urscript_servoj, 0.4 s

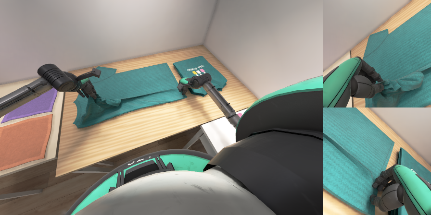R joints 0 30 -2 103 25 -60 9, 472 -318 18, 0 0 -100, 100 1 0, 15, tips 15 32 124, 21 62 125, 4 62 125, -13 63 122, -27 64 109. L joints 65 52 -76 109 41 -71 65, 511 173 141, -5 0 -100, -100 -7 5, 0, tips 16 -39 125, 21 -54 126, 3 -48 126, -13 -47 122, -28 -49 109. Torso joints 331. Base. Head -20 56. Camera 86 -24 572, 49 -19 -85, -34 -94 2
servoj([-0.0058, 0.5224, -0.0365, 1.7931, 0.4308, -1.0516, 0.1555]) # right
rq_move(215) # right
set_thumb([0.015, 0.032, 0.124]) # right
set_index([0.021, 0.062, 0.125]) # right
set_middle([0.004, 0.062, 0.125]) # right
set_ring([-0.013, 0.063, 0.122]) # right
set_little([-0.027, 0.064, 0.109]) # right
servoj([1.1300, 0.9063, -1.3258, 1.8963, 0.7133, -1.2418, 1.1285]) # left
rq_move(255) # left
set_thumb([0.016, -0.039, 0.125]) # left
set_index([0.021, -0.054, 0.126]) # left
set_middle([0.003, -0.048, 0.126]) # left
set_ring([-0.013, -0.047, 0.122]) # left
set_little([-0.028, -0.049, 0.109]) # left
set_torso([0.331])
set_base([0.000, 0.000, 0.0000])
set_head([-0.3491, 0.9782])

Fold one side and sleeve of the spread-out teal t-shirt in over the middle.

servoj([-0.0058, 0.5208, -0.0388, 1.7865, 0.4308, -1.0486, 0.1539]) # right
rq_move(206) # right
set_thumb([0.015, 0.029, 0.125]) # right
set_index([0.020, 0.063, 0.126]) # right
set_middle([0.004, 0.062, 0.126]) # right
servoj([1.1172, 1.0395, -1.3461, 2.1398, 0.6568, -1.2566, 1.2006]) # left
set_thumb([0.017, -0.061, 0.117]) # left
set_index([0.020, -0.041, 0.121]) # left
set_middle([0.004, -0.042, 0.123]) # left
set_ring([-0.013, -0.048, 0.122]) # left
set_little([-0.027, -0.049, 0.109]) # left
set_base([0.000, 0.000, 0.0001])
